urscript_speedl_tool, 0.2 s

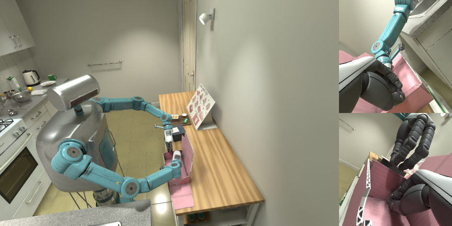R -10 895 842, -3 85 53, 26 -50 83, 0, tips 14 47 123, 22 50 126, 4 50 124. L -53 818 856, 3 98 -17, -18 18 97, 9, tips 15 -36 122, 21 -59 124, 5 -61 124. Base. Camera 911, -3 52 85, 100 6 0

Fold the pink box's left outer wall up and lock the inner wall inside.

speedl(in_tool([0.000, 0.000, 0.000, 0.00, 0.00, 0.00]), a=5) # right
rq_move(255) # right
set_thumb([0.000, 0.000, 0.000]) # right
set_index([0.000, 0.000, 0.000]) # right
set_middle([0.000, 0.000, 0.000]) # right
speedl(in_tool([-0.001, -0.003, -0.002, 0.01, -0.01, 0.01]), a=5) # left
rq_move(216) # left
set_thumb([0.000, 0.004, 0.005]) # left
set_index([0.000, -0.005, 0.000]) # left
set_middle([0.000, 0.000, 0.000]) # left
set_base([0.000, 0.000, 0.00])
